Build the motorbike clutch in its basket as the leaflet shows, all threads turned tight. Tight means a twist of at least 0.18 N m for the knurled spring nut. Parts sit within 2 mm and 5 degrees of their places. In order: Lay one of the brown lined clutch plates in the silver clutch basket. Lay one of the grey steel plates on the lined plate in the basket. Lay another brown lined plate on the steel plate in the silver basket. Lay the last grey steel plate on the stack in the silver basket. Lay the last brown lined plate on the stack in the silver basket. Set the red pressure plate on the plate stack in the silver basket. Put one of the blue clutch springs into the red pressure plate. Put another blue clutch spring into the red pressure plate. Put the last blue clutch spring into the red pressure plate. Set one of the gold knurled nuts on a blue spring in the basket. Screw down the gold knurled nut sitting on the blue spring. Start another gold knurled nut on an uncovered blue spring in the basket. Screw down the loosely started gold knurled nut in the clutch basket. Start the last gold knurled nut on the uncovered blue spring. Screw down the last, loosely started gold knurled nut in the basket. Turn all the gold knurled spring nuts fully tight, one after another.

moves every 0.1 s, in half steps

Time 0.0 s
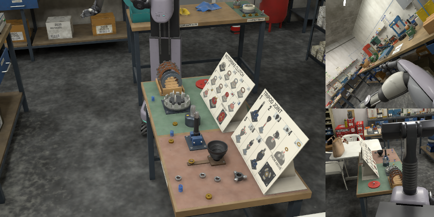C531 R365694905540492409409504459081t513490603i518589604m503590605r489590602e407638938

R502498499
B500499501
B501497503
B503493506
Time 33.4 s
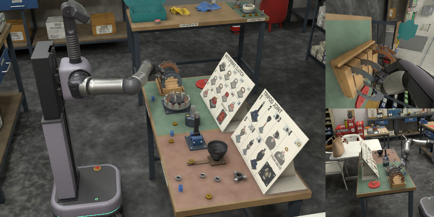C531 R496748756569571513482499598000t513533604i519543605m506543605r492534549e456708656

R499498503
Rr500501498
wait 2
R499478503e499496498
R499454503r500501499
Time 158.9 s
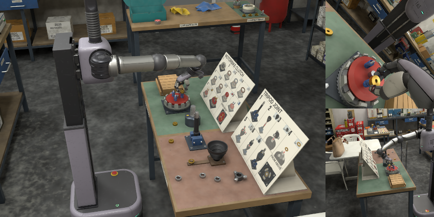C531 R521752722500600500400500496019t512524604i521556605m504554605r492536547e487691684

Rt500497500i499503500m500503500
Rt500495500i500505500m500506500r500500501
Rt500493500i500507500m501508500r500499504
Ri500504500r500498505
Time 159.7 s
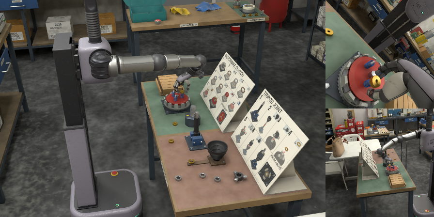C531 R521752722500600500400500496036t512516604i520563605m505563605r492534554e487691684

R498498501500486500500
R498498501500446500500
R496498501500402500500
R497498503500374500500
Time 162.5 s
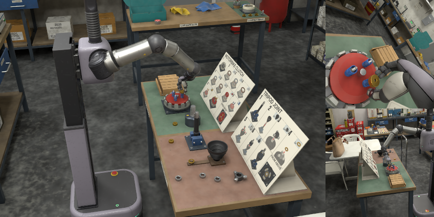C531 R521752722501600501455500589036t512515604i520563605m505563605r492534555e487661671

R495498497498356501500
R496498499498356501500
R496498501498370501500
R496496501499410503500
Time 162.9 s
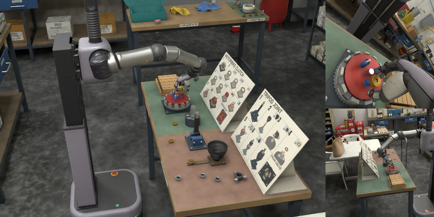C531 R521753722501600500402500522036t512515604i520563605m505563605r492534555e487677683

hold
hold
hold
hold
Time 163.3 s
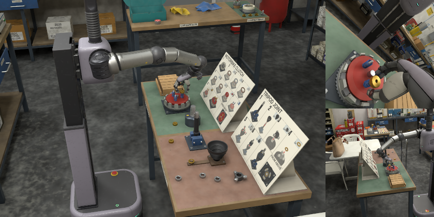C531 R521752722500600500400500509036t512515604i520563605m505563605r492534555e486682687

Rt501501500i500499500m500499500
Rt501505500i500495500m500495500
hold
Ri500495500m500495500
Rt500503500i500495500m500495500
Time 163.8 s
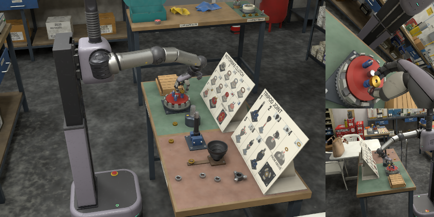C531 R521752722500600500400500509027t513520604i520559605m505559605r492534555e486682687

Rt500503500i500495500m500495500
Rt500503500i500495500m500495500
Rt500503500i499500500m500501500
Rt500501500i499498500m500499500
Rt501510498i499494498m500495498r500500499
Rt501518495i499489497m499489496r500500497
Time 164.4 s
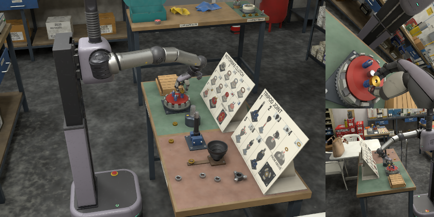C531 R521752722500600500400500509022t513522604i520556606m505556606r492534555e486682687

Rt502522492i499487495m499488494
Rm500489495
R500498500499530498500t503522492i498486496m500488495r500500498
R500498500499572498500r500500498e512440458
R499498498499610498500r500500498
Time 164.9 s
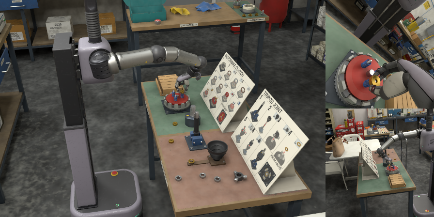C531 R521752722500600500401500517017t512524604i521554605m505554605r492534552e487679685

R499498498500630500500
R500498500500638500500r500500498
R500498500501640502500e490408430
R500498500502642499500
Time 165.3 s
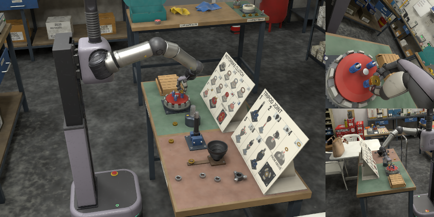C531 R521752722500600500443500582017t513524604i521554606m505553605r492534549e488664673

R498498501500642500500r500501499
R498498501500640500500
R498498501500638500500
R500498500500638500500m500491496r500501499
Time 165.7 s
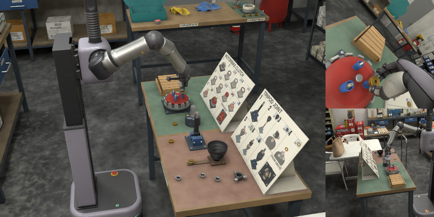C531 R521752722500600501518500598017t513523604i521553605m505552605r492535548e485653664

R498500501498638501500e510520434
R498500501498638501500
R497498499498638501500
R498498501500638500500t505524491i498489496r499501499
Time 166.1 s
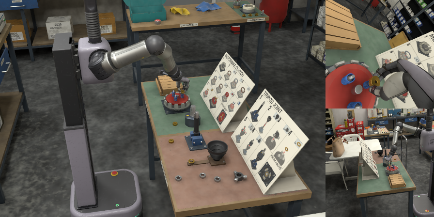C531 R521752722499600500582501557017t511523604i521552605m506553605r492535547e486657656

R498498501499638498500
R499498503499638498500
R499498503499640498500
R499498503499640498500
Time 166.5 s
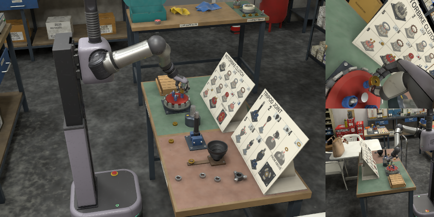C531 R521752721499600500599501483017t512523604i521553605m506552605r491536547e488661667

R501498504499640498500
R501498504499638498500
R501498504500638500500
R501500504500638500500
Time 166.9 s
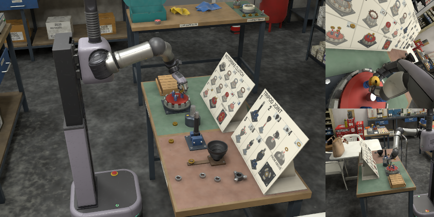C531 R520752722500600500558500419017t512523604i521552605m506553605r491536546e487669680

R501500502500640500500
R501500502500640500500t506524491m499490496
R501498502500640500500
R503498501500638500500
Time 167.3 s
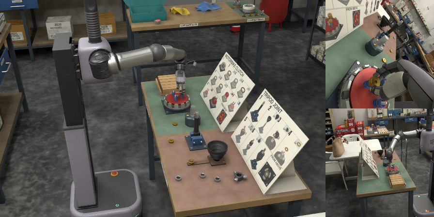C531 R520752722500600500484500401017t512523604i521553605m505553605r491536546e486680688

R503500501499638498500t506524491i497487495
R503500501499638498500
R502500499499640498500
R502500499499640498500
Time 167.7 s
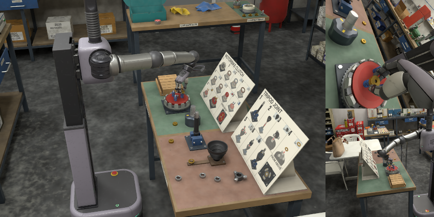C531 R520752722500600500420500440017t514524604i520554606m505553605r491536546e483692693

R501500497500640500500
R501498497500610500500
R501498497500568500500
hold
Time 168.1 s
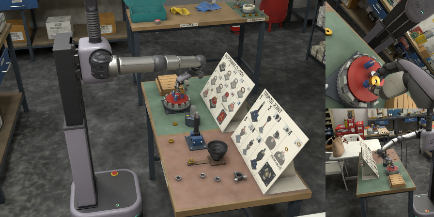C531 R520753722500600500400500500017t513524604i520554605m505553605r491536546e488691682

hold
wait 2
Rt503516495i498491497m500494497
Rt501504499i500498499m500498499
Rt500499500i500501500m500501500
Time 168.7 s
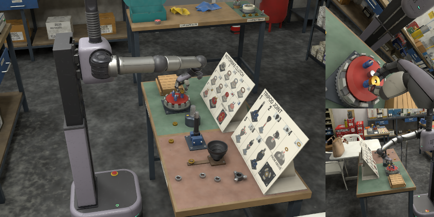C531 R520752722499600500400499505018t514523604i520554605m505553605r491536546e488691680

Rt500498500i500502500m500502500
Rt500497500i500503500m500503500
Rt500495500i500505500m500506500r500500501
Rt500493500i500507500m500510500r500499504
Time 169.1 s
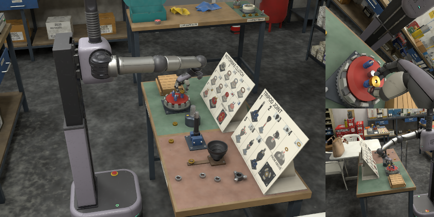C531 R521752722500600500400500505026t513519604i520558606m505557605r491536547e488691680

Rt500496500r501497505
Rm500504500r501498506
Rt499500500r500499505
Rm500499500r500500504
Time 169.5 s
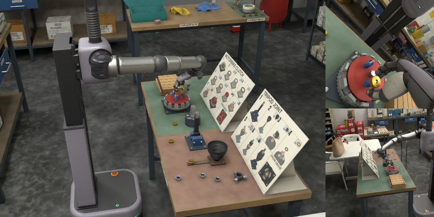C531 R521752722500600500400500505036t513515604i520563606m505564605r492534552e488691680

hold
R498498501500488500500
R498500501500448500500
R498500501500408500500
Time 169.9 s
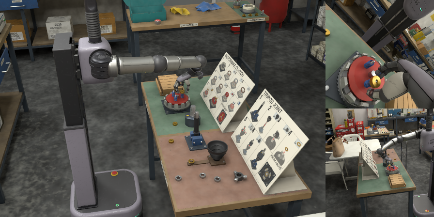C531 R521753721500600500400500496036t512515604i520563606m505563605r492534555e487692683

R497498503500378500500
R497494503500366500500
R496494501500362500500
R497496499500362500500
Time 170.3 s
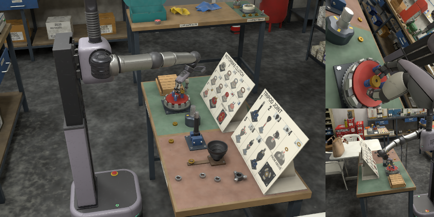C531 R521753722500600500420501440036t512515604i520563606m505563605r492534555e484691692

R499498498500362500500
R497498499498362501500
R498498501498362501500
R496498499498362501500e510422459
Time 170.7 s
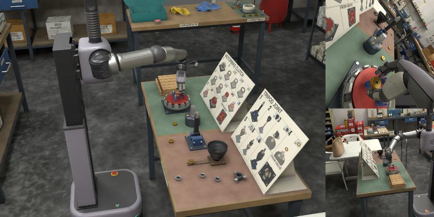C531 R521752722501600500495500400036t512515604i520563606m505563605r492534555e486680687

R496498499500362500500
R494498500500362500500
R494498500501362502500
R494500500499362503500
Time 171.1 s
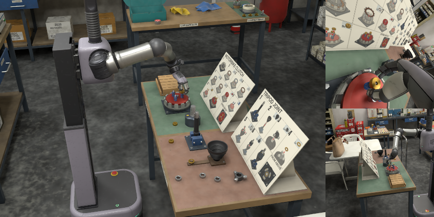C531 R521752722501600501567500425036t512515604i520563606m505563605r492534555e487668678

R494500500498362501500
R494500502500362500500
R494498502500362500500
R494498502500362500500
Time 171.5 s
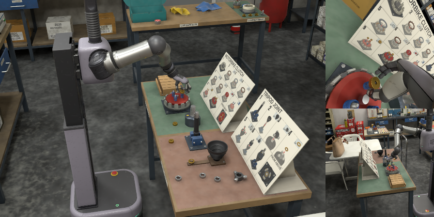C531 R521753722500600500600500494036t512515604i520563606m505563605r492534555e488660666

R494498502500362500500
R496498501500362500500
R496500499500360500500
R498498501502360499500
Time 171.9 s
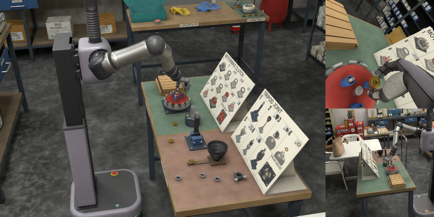C531 R521753722500600499582501558036t512515604i520563606m505563605r492534555e486656656

R498496501502360499500
R496494501502362499500
R496496499501362502500e503520573
R494498500499362503500
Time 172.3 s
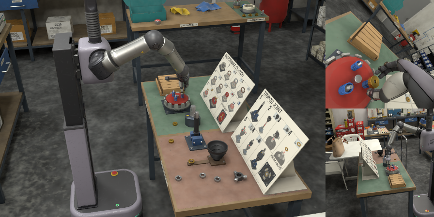C531 R521752722501600501507499600036t512515604i520563606m505563605r492534555e485654666

R494498500499362503500
R494498500498362501500
R495498497498362501500
R495498497498362501500
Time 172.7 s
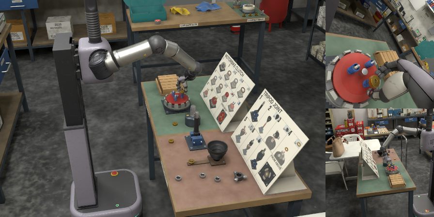C531 R521753722501600500435500576036t512515604i520563606m505563605r492534555e487665675

R497498499498362501500
R497498499498376501500
R496496501499416503500
R496496501499456503500
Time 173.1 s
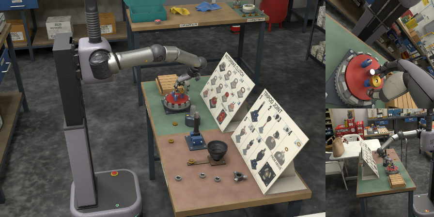C531 R521753722500600500401500516036t512515604i520563606m505563605r492534555e487680686

hold
hold
hold
Rt500501500i500497500m500498500
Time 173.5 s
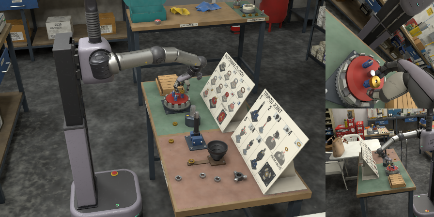C531 R521753722499600500400499509036t512515604i520563606m505563605r492534555e486682688

Rt500505500i500494500m500495500
Rm500495500
Ri500494500m500495500
Rt500504500i500494500m500495500
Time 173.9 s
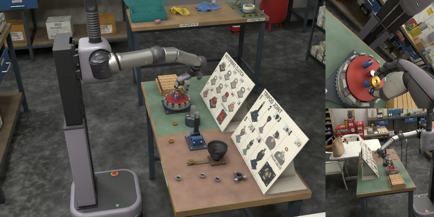C531 R521753722499600500400499509025t513520604i520556606m505558605r492534555e486682688

Rt500504500i500494500m500495500
Rt500504500i500498500m500495500
Rt500499500m500495500
Rt501505499i499494499m500497499
Rt501514496i498490497m500494497r500500498
Rt502520494i498488496m500492496
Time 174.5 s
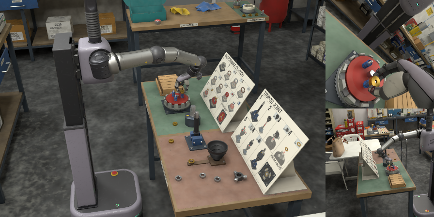C531 R520753722499600500400499509018t512522604i520553606m505553605r492534554e486682688

R500498500499530498500t502520494i498488496m500492496r500500497
R500498500499572498500t502517495i498489497
R499498498499610498500r500500498e511410437
R499498498502630499500t503519494i498488496m499491496r500500498
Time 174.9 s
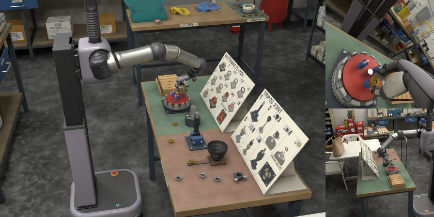C531 R520753722500600500411501546018t512523604i520553606m506553605r492534552e487675683

R499498498500638500500t504521493i498486495m499490496r500500498
R500498500500640500500t504523492r500500498
R500498500500642500500r500500498e484414440
R500498500500642500500r500501498
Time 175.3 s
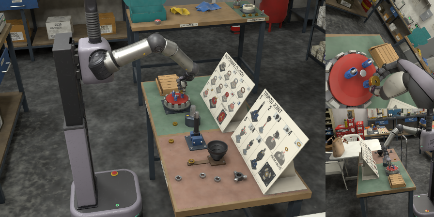C531 R521753722500600500460500592017t512523604i521553606m505552605r492534550e487660672

R497498499500640500500r500501498
R497498499500640500500
R497498499500638500500
R497498499500638500500t505524491r500501499
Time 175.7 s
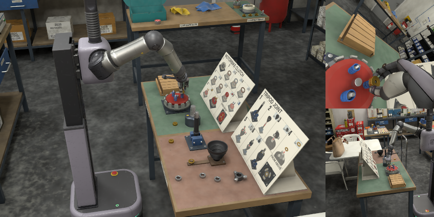C531 R521753722500600500537500593017t511523604i521552606m505552605r492535548e485653661

R497498499498638501500
R497498499498638501500
R498498501500638500500e516538529
R498498501499638498500
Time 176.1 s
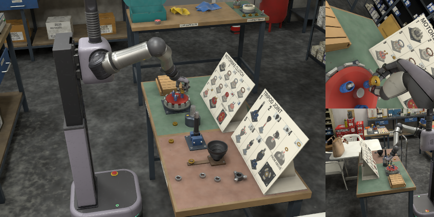C531 R521753722499600500595501531017t512523604i521553606m505552605r492536547e487659657

R499498503499640498500
R499498503499640498500
R499498503499640498500
R499498503499638498500
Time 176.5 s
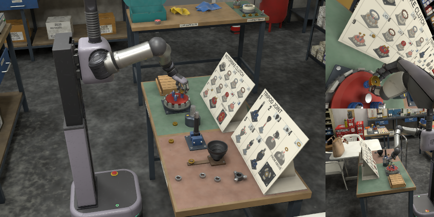C531 R521753721499600501593501464017t512523604i521553606m505552605r492536547e488664670

R499498503497638499500
R499498503498638501500
R499498503500638500500
R501498502500638500500
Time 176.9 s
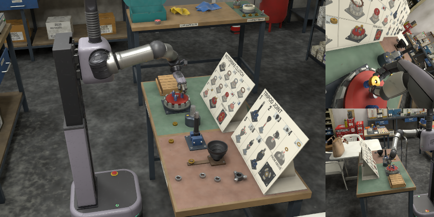C531 R520753722500600500532500405017t512523604i521553606m505552605r492536547e488673681

R501498502499640498500
R501498502499640498500
R501498502500640500500
R501498502500638500500t506523492i497486495
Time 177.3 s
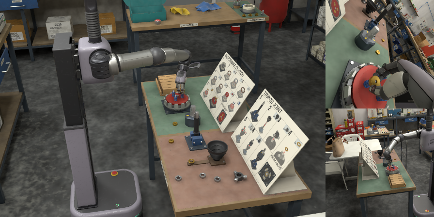C531 R520753722500600500465500406017t511524604i521553606m505553605r492536547e485684689

R500498500500638500500
R500498500499638498500
R502500499499640498500
R502500499500638500500
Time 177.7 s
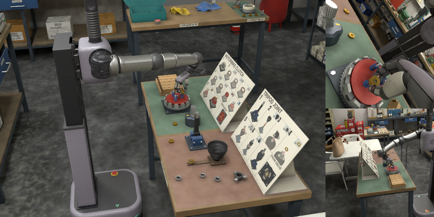C531 R520753722500600500406500466017t513524604i521553606m505552605r492536547e484693691

R501498497500610500500
hold
R499498498500530500500
hold
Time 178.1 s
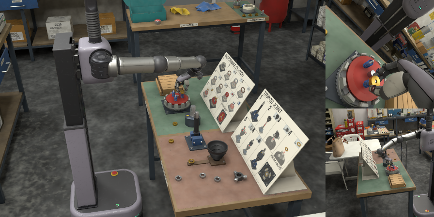C531 R520753722500600500400500503017t512523604i521553606m505552605r492536547e488691680

hold
R499498498
Rt504516495i498490496m500494497
Rt501504499i499498499m500499499
Rt500499500i500501500m500501500
Rt500498500i500502500m500502500
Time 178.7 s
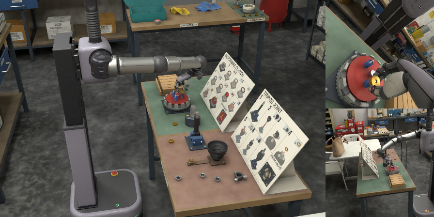C531 R520753722500600500400500505020t512522604i521554606m505554605r492536547e489691680

Rt500497500i500503500m500503500
Rt500495500i500506500m500505500r500500501
Rt501492500i499509500m500509500r500499504
Rt501495500i499506500m500507500
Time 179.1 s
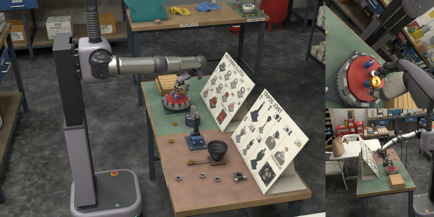C531 R521753722500600500400500505030t512517604i521560606m505559605r492536548e489691680

Rt500498500m500504500r500499505
Rr500499504
Rr500499504
hold
